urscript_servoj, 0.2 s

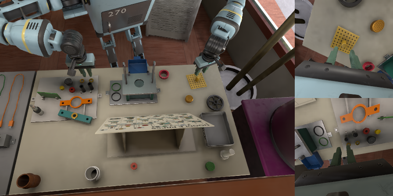R joints 142 72 -123 140 -89 79 -95, 329 -294 141, 0 1 -100, -33 -94 -1, 17. L joints 115 49 -105 102 88 -76 54, 498 257 78, 0 0 -100, 0 -100 0, 37. Torso joints 432. Base. Camera 871 -254 866, -39 21 -90, 41 91 4
servoj([2.4715, 1.2511, -2.1402, 2.4441, -1.5532, 1.3771, -1.6529]) # right
rq_move(215) # right
servoj([2.0132, 0.8474, -1.8252, 1.7867, 1.5409, -1.3348, 0.9390]) # left
rq_move(169) # left
set_torso([0.432])
set_base([0.000, 0.000, 0.0000])

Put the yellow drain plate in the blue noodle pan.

servoj([2.4766, 1.2638, -2.1374, 2.4360, -1.5470, 1.3960, -1.6671]) # right
servoj([1.9963, 0.8444, -1.8285, 1.7773, 1.5265, -1.3204, 0.9370]) # left
